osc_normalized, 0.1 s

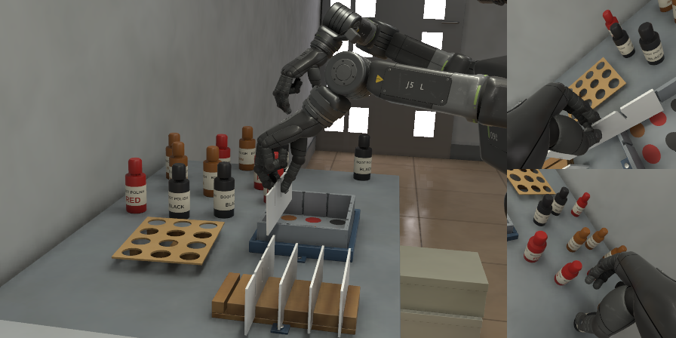R 529 -169 985, 0 0 -100, 98 21 0, 44, tips 15 17 124, 23 76 125, 6 76 125, -10 40 66, -21 39 60. L 627 270 927, 4 -1 -100, -96 29 -4, 0, tips 15 -39 124, 24 -52 126, 6 -53 125, -10 -40 57, -22 -41 52. Base. Camera 767 1329 1243, -9 -96 -26, -100 8 2

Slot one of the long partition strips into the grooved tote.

[0.000, 0.000, 0.000, 0.000, 0.000, 0.000, 0.08, 0.000, 0.000, 0.000, 0.000, 0.000, 0.000, 0.000, 0.000, 0.000, 0.000, 0.000, 0.000, 0.000, 0.000, 0.000, -0.067, -0.145, -0.003, 0.000, 0.000, 0.000, 1.00, 0.000, 0.000, 0.000, 0.000, 0.000, 0.000, 0.000, 0.000, 0.000, 0.000, 0.000, 0.000, -0.001, -0.003, -0.006, 0.000, 0.000, 0.000]
